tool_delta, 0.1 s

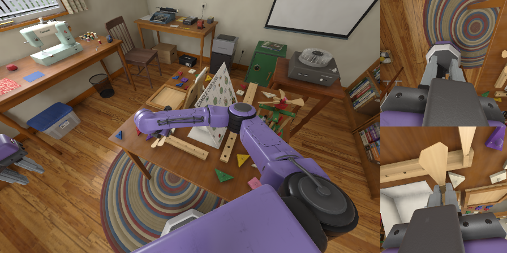R -116 566 411, 21 89 41, -89 0 46, 11. L -444 376 131, 0 100 0, 61 0 80, 27. Base. Camera 1427, 0 79 62, 100 0 0

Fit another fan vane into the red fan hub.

R471460452501502500495 L500500500 B500500500
